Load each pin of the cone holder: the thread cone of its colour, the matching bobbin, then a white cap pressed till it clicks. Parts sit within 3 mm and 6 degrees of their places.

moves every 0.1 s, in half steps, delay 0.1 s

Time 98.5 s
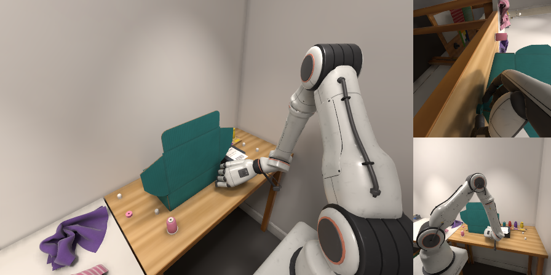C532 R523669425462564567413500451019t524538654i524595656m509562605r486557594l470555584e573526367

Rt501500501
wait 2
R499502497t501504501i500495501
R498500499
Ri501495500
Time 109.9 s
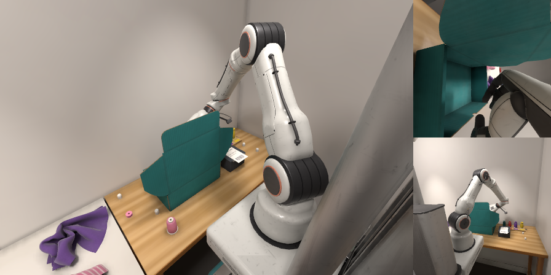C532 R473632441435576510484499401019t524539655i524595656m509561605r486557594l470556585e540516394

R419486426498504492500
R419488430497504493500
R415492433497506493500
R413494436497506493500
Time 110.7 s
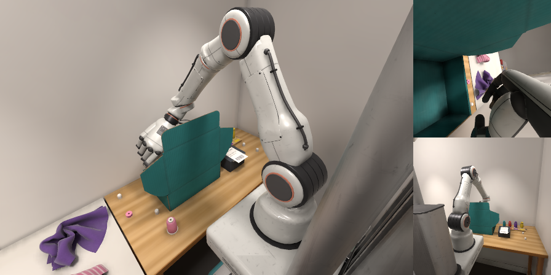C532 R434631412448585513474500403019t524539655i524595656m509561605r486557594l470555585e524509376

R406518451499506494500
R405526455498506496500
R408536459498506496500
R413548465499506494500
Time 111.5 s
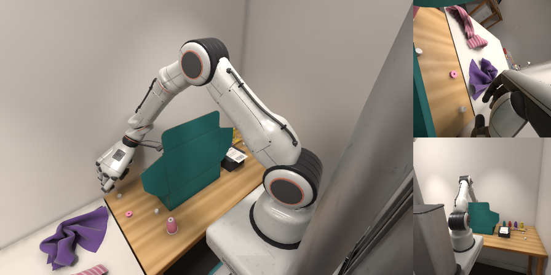C532 R401653397459590515467501406019t524539655i524595656m509562605r486557594l470555585e499526376

R492546497
R498530499
R503514499
hold
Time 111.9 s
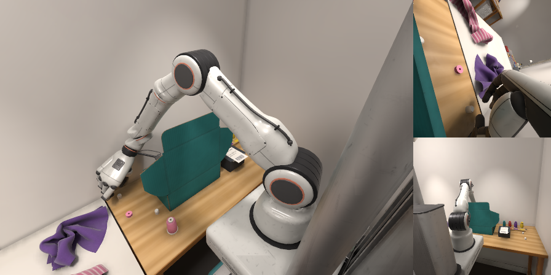C532 R400660397459590515467500406019t524539655i524595656m509562605r486557594l470555585e496530378

hold
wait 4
R504498500
hold
hold
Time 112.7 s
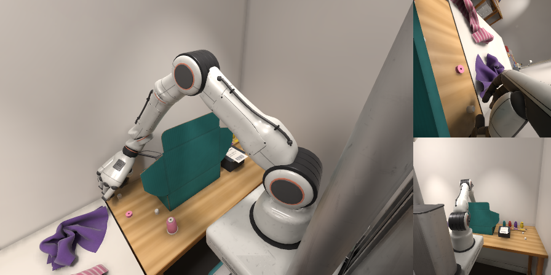C532 R400660397459590515467500406019t524539655i524595656m509562605r486557594l470555585e496530378

hold
R503510499t500501500i500499500
R503522499t500502499i500498499m500500499r500500499l500500499
R504528498t500502500i500498500m500500501r500499500l501500500
R503524499t501500500i500499500m500500501r500499500l501500500
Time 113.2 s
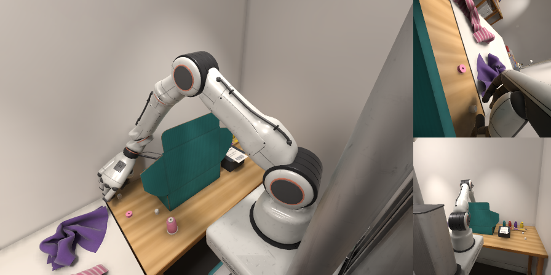C532 R400663397459590515467500406017t524539654i524594656m509561605r486557594l470555584e496532379

R503518499t500502499i500497499m500500499r500500498l500500499
R503512499t500503500i500497500m500501500r500501500l500500501
R503506499t500501500i500498500m500501500r500501500l500501500
Rt500500501i500499501r500500501l500500501
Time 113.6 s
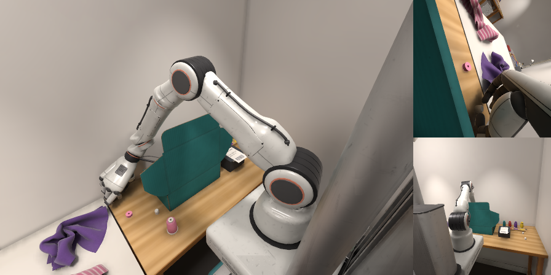C532 R400668396459590515467500406014t524542654i525591656m509562604r486557593l470555584e494534380

Ri500499500
Rt501503499i501496499m500500498r500500498l500500498
Rt500504500i500497500m500500501r499500500l501500500
Rt500504500i500495500r500500501
R503500499t500503501i500496501
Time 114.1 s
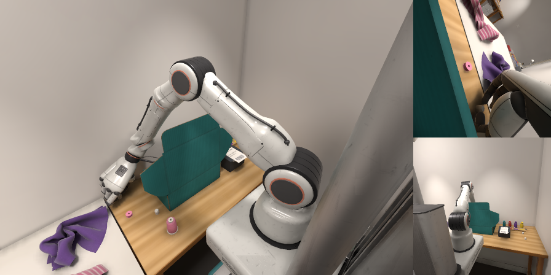C532 R400668397459590515467500406010t525544654i525588656m509562604r486557593l470556583e494535380

Rt500503500i501495500
Rt500503500i501495500
Rt500499500i500498500
Rt500500499i500498499m499500499r500500499
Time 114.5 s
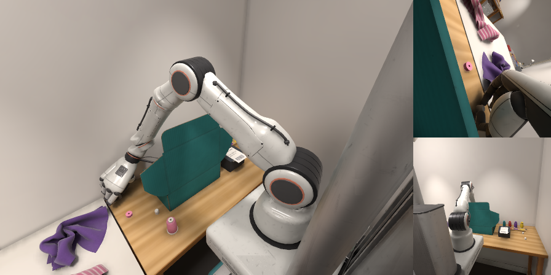C532 R400668396458590515467500406004t524547655i526584657m509562606r486557594l470555585e494535380

Rt501503498i501497498m500500496r500500496l500501497
R502496501t501506497i501495497m500499495l501500496
R502486501m500500495r500500496l501501496
R503474499t500506499i500494498m500500495r500500496l501501496
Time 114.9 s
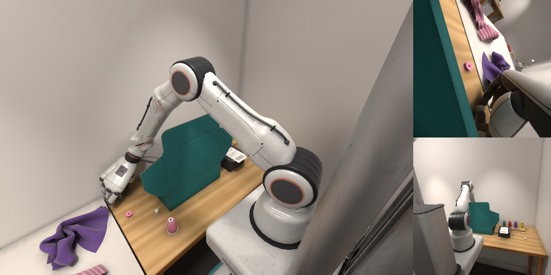C532 R400668397459590515467500406004t525548654i526582656m509562602r486557591l470556582e494535380

R507454500m500500496r500500496
R517436503499500497500m500500496r500501496l500501497
R532418513498500496500t501505498m500500496r500501496l500501497
R547414522498500496500m500500496r499501496l500501497
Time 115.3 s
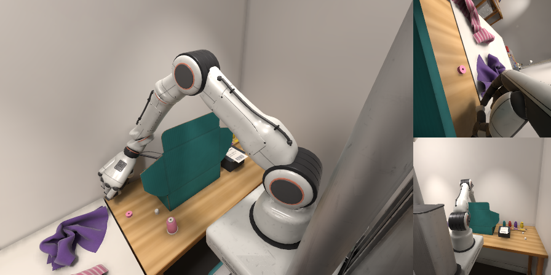C532 R402659397459590515467500406003t524548655i526582657m509562596r486557586l470557577e498529378

R563418535496502495500m500500496r499501496l500501497
R570426543497504493500
R573436553497506493500m500501497r500502498l500501498
R577444558497508493500
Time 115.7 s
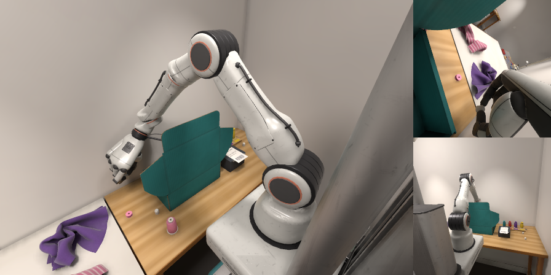C532 R414642404461591514465500406003t524548654i526582657m509562591r486558581l469559574e509518376

R578452563497510493500
R580458564499512494500m500501499r499502499
R581464567499514494500
R583468568499516494500
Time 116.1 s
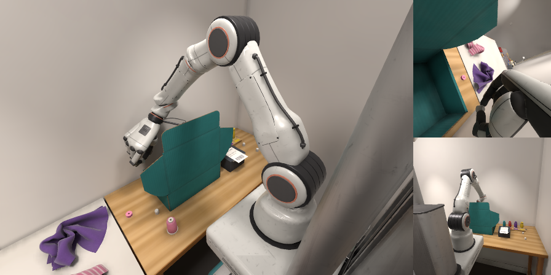C532 R430631417465593515459499409004t524548654i526582657m509563589r486560580l469560573e520512377

R584472569498518496500
R584476569499520497500
R584480569499520497500
R586484570498522499500
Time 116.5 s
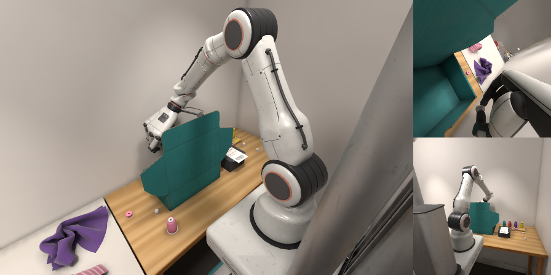C532 R448625431469593518447499415004t524548654i526582657m509564589r485561580l469560572e529509379

R584488569500526500500
R584490569502528501500
R584494569502530501500
R585500572502532501500
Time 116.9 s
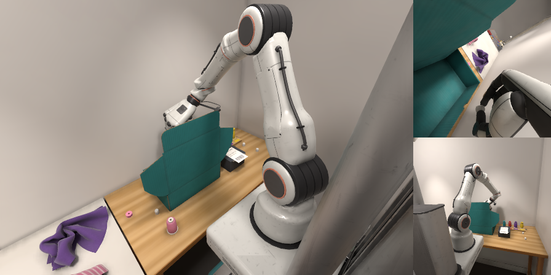C532 R466622447471593522433497426004t524548654i526582657m509564589r485561580l469560572e538507380

R583506571502534504500
R581510570504534505500
R580518569505536503500
R577524565505538503500
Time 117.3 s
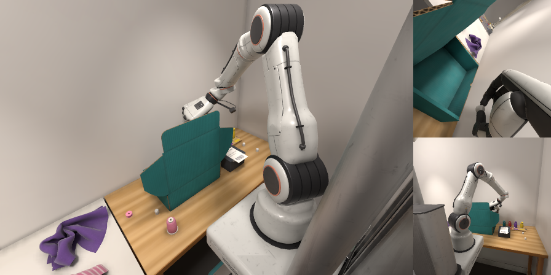C532 R484623463475592530417495444004t524548654i526582657m509564589r485561580l469560572e545507383

R573532560506538501500
R567540556506536501500
R553548543507530500500
R538552526506520499500
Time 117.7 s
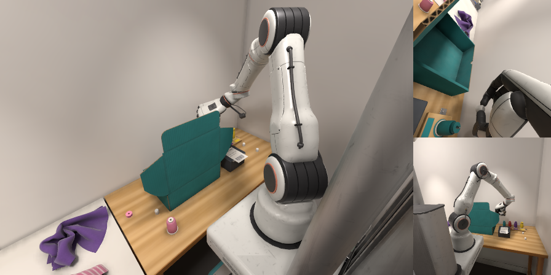C532 R500630477481591538405494469004t524548654i526582657m509564589r485561580l469560572e551509387

R519542512504512498500
R505530503
R499514497
hold
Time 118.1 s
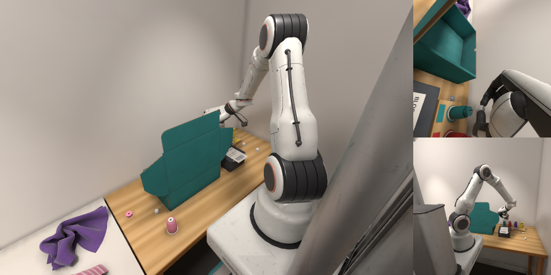C532 R505639482486590541403494478004t524548654i526582657m509564589r485561580l469560572e552512391

hold
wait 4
R499498497
hold
hold
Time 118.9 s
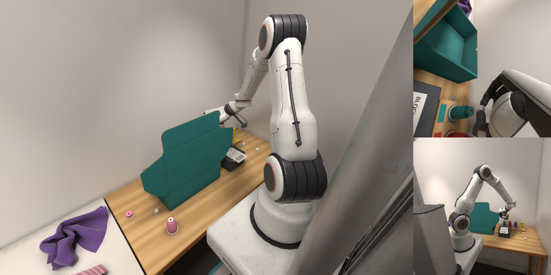C532 R505640481486590542403495478004t524548654i526582657m509564589r485561580l469560572e552512391

hold
R501502503t502509496i502491495m500500502r500500501l501499501
R499508506t502515494i503485492
R499510506t502516493i503485491m500500501
R501510503t502516493i503484491m500500499r500500499l500500499
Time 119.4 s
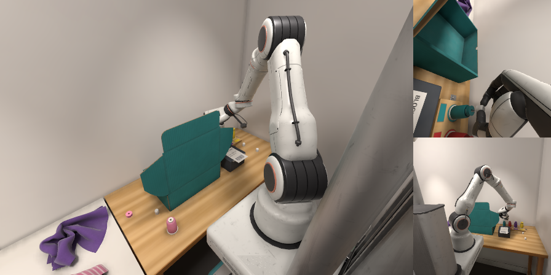C532 R505641482486590541403495478003t525549654i526582656m509564590r486561581l469559573e551513392

R502510501t502516493
R501512498i503484492l500501499
R501512498r500501499
R501514498
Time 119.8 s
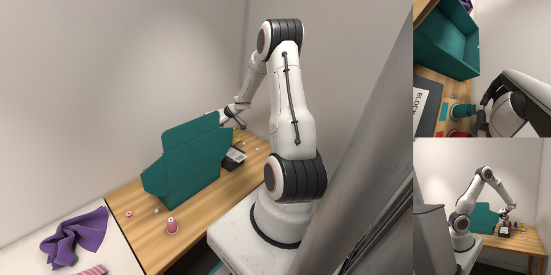C532 R505645483486590541403495478002t525549654i526581656m509564589r486561580l468560572e551515394

R500516500
R500518500
R500522500
R500524500
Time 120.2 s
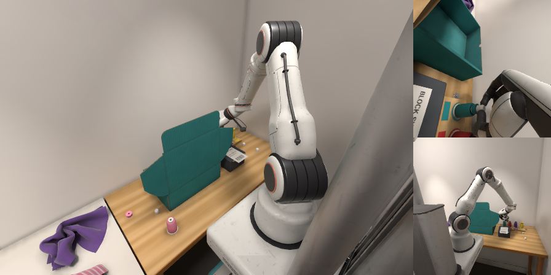C532 R505646483486590542403495478002t524549653i526581656m509564589r486561579l468560572e551515396

R500522500
hold
hold
R498510499
R499500497
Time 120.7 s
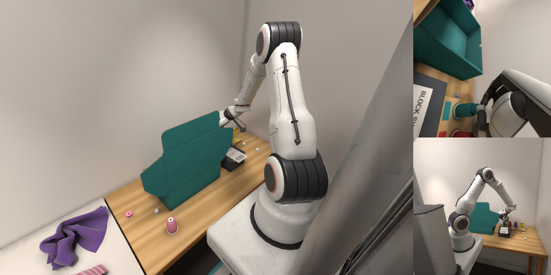C532 R505647483486590542403495478002t524549652i526581655m509564589r486561579l468560572e551516396

R499496497
R501494498
hold
R500496500
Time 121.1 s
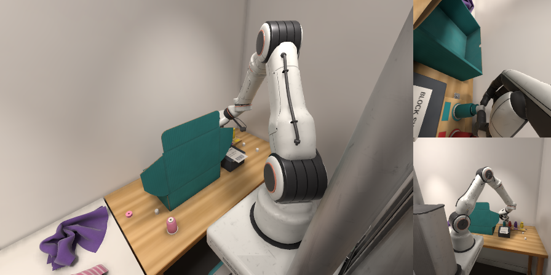C532 R505646483486590542403495478002t524549654i526581656m509564589r486561579l468560572e551515395

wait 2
Rt501508497i502492496
R501498498t499500500i500499500
Rt500499500i500501500
Rt500499500i499501500
Rt501498499i500502499
Rt500498499i500502499
R498498499t500494501i499507500m500499506r500497504l501498504
R499494497t500496501m500498510r500496505
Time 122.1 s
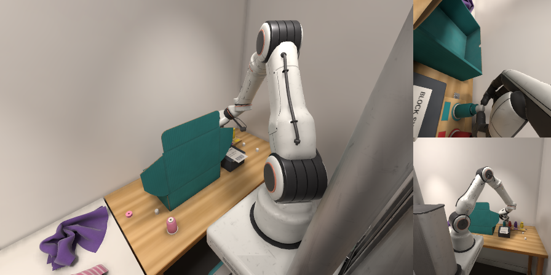C532 R505646483486590542403495478008t525546653i525585656m509564589r486561579l468560572e551515395

R501486498t500499501m500498511r500498508l501497508
R501474498i500501500m500500508r500499505l500499505
R503454499500504500500t500501500m500500506r500500503l500500504
R507436504500508500500r500500503l501500502
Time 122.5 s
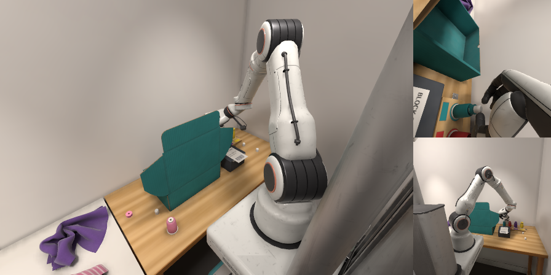C532 R505643483486590542403495478012t524543655i524591657m509561602r486558588l469556580e551514394

R514430511501518498500r500500503l501500502
R520434517501526498500r500500503l501500502
R522444521502532501500r500500503l500500502
R525452525502536501500r500500503l500499502
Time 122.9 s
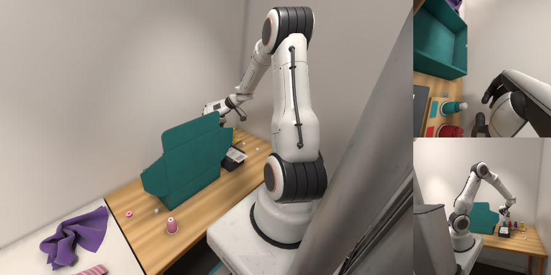C532 R508630485492590543401495491012t524543655i525591657m509561605r486557591l469556582e552508385

R525462525503538499500
R523468524504536500500l501499501
R522474521504536500500
R526476519504536500500
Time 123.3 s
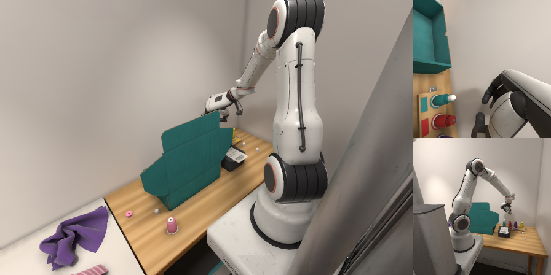C532 R514621491503589545402494518012t524543655i525591657m509561605r486557594l469555585e552504377

R525480516503538502500
R527480514503538502500
R524484510503536499500
R524484508503536499500
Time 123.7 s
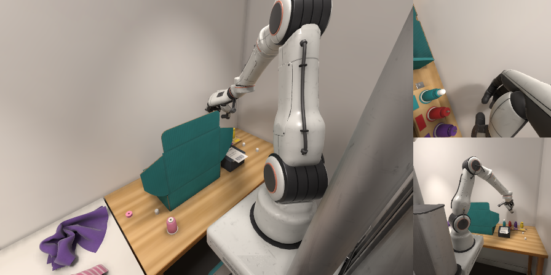C532 R520617495514589544411492545012t524543655i525591657m509561605r486557594l470555585e552501372

R522488502503536499500
R522490499503538499500
R518490494503538499500
R514494490500536500500
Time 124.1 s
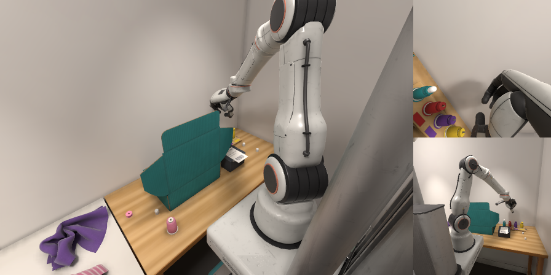C532 R526614496526588539429490570012t524543655i525591657m509561605r486557594l470555585e550500367

R508496484500536500500
R504496479499538497500
R493498470498538496500
R481502462496536495500
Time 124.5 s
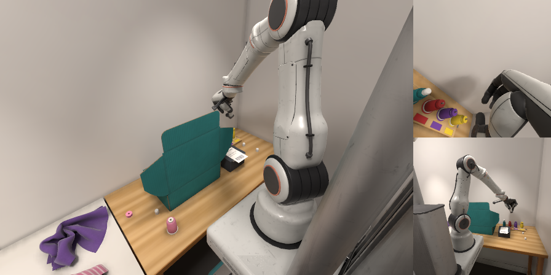C532 R528613493534588531448490585012t524543655i525591657m509561605r486557594l470555585e549499365

R463504449496534495500
R445506437494532494500
R429506432494528494500
R419508430494522494500
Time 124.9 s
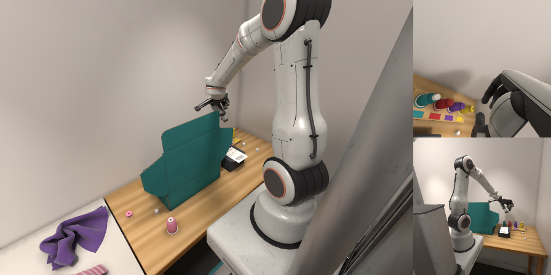C532 R519614480543588517475494597012t524543655i525591657m509561605r486557594l470555585e542499362

R413508432494514494500
R410508432493510496500
R412508433493506496500
R412510433494502494500
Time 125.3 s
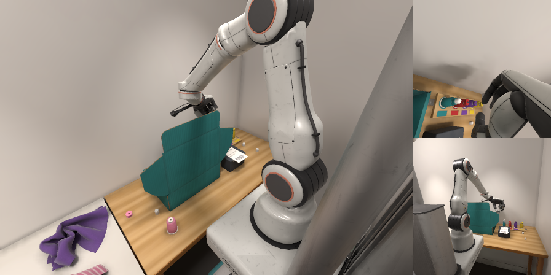C532 R504615467547587510485497599012t524543655i525591657m509561605r486557594l470555585e537500362

R411510431
R414512430496498495500
R417512429496496495500
R418514428496494495500
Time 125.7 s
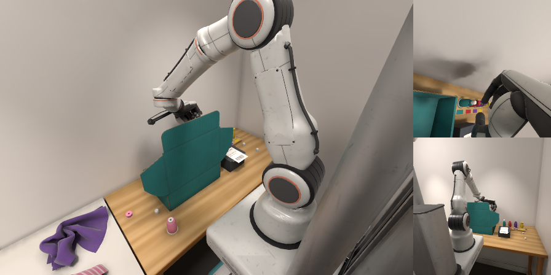C532 R485617452551586508485499599012t524543655i525591657m509561605r486557594l470555585e528502361

R418516423496492495500
R421518422499492494500
R425520420499492494500
R430522416499492494500
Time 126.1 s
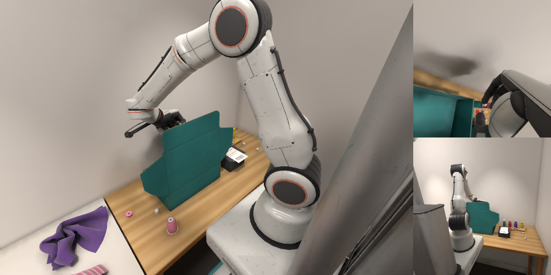C532 R468621436554584510481500598012t524543655i525591657m509561605r486557594l470555585e519505358

R436526413499492494500
R439530413499490494500
R444534408500490493500
R451538408500492493500
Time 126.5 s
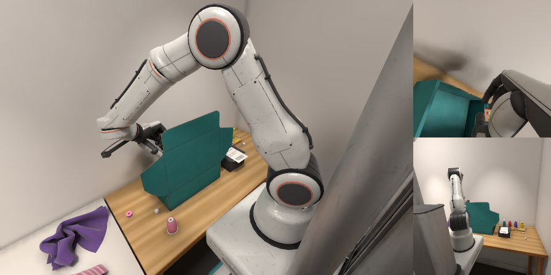C532 R454626418557581514475501597012t524543655i525591657m509561605r486557594l470555585e509510353

R460544405501492491500
R469548405501492491500
R483554407502492489500
R495562410503494488500
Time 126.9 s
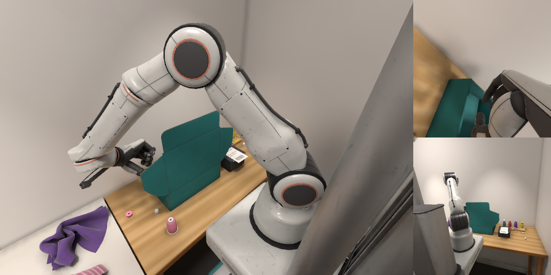C532 R444635398562576519469501595012t524543655i525591657m509561605r486557594l470555585e498516346

R513568419504498486500
R526572431505502484500
R532566452504504486500
R531558470504504490500
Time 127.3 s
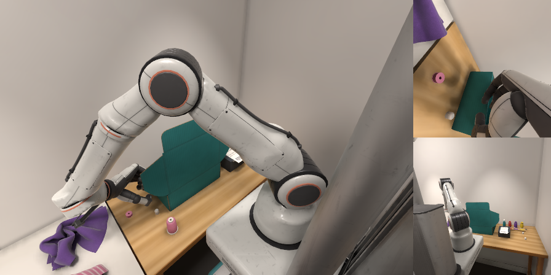C532 R446649380569568524467500595012t524543655i525591657m509561605r486557594l470555585e487527337

R520544487500504496500
R509530496
R503512499
R504502500500500500500
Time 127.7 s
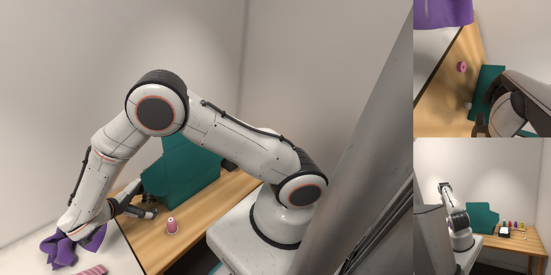C532 R451659376573564523470500595012t524543655i525591657m509561605r486557594l470555585e482534334

hold
hold
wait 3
R503500502
hold
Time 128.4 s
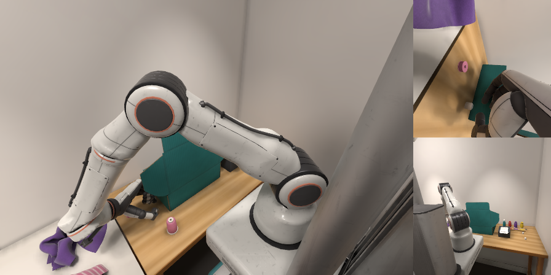C532 R451659376573564524470500595012t524543655i525591657m509561605r486557594l470555585e482534334

hold
hold
R503514499
R503530499
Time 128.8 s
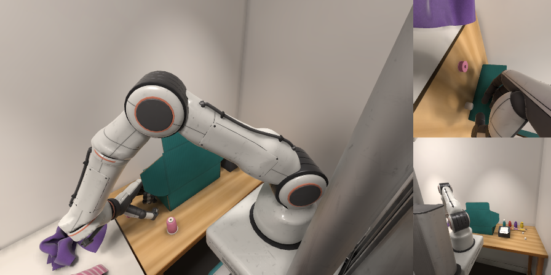C532 R451660377573564524470500595012t524543655i525591657m509561605r486557594l470555585e482534335

R503536499
R502530501
R502524501
R502518501
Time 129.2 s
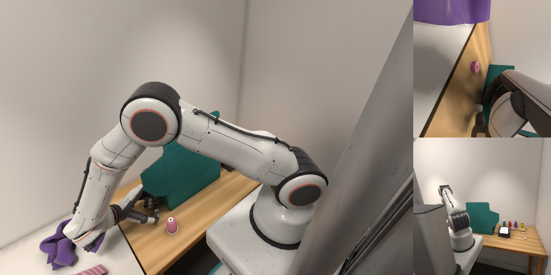C532 R451667377573564524470500595012t524543655i525591657m509561605r486557594l470555585e479539334

R503508499
R503502499
hold
Ri500499500
R502500501
R503492502t502499501
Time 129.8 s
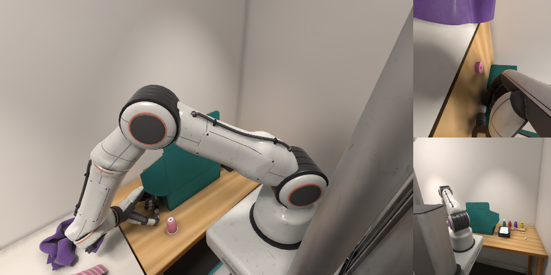C532 R451669376573564523470500595012t523543654i524591657m509561605r486557594l470555585e478540334

R505484503
R503484502t501500500
Rt499500500
R503498499
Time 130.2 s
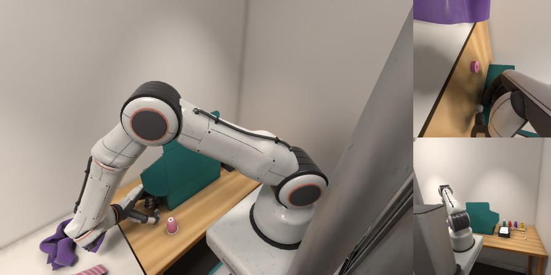C532 R451667377573564523470500595013t525542655i525591657m509561605r486557594l470555585e479539335

hold
Rt500503500i500497500
R502500501t500505500i501495500
R503502502i501495500
R504500500t500503500i501495500
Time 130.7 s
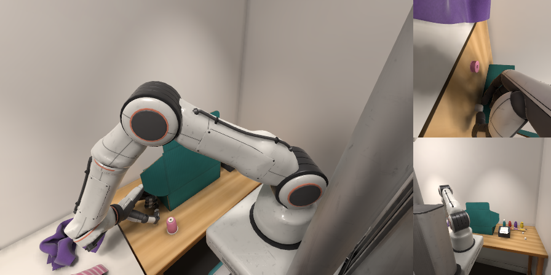C532 R451667377573564524470500595007t524546655i525587657m509561605r486557594l470555585e479539334

Rt500502500i500495500
Rt500503500i500495500
Rt500500499i500499499r500500499l500500499
Rt501502497i501497497m500501497r500500497l500501497
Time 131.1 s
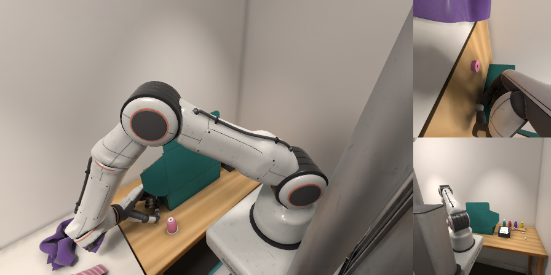C532 R452667377573564524470500595004t524548656i525583658m509561605r486557594l470555585e479539334

R502498501t501505497i501495497m500499495r500500496l501500496
R502488501t501505498m500500495r500500496l501501496
R499474502t501506498i501495498m500500495r500500496l501501496
R489458510498496503500t500506498i501494498m500500495r500500496l501501496
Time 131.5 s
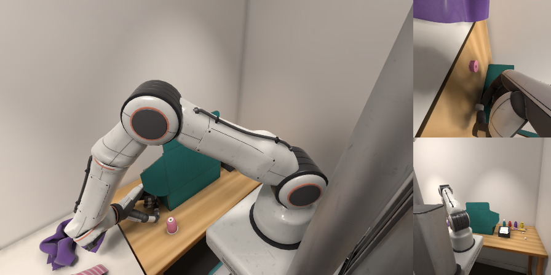C532 R452666377573564524469500595003t525548654i526582656m509561600r486557589l470556580e479538335

R477444518497490505500m500500496r500501496l500501497
R470428529497488505500m500500496r500501496l500501497
R470414538497488505500m500500496r499501496l500501497
R476406546497488505500m500500496r499501496l500501497
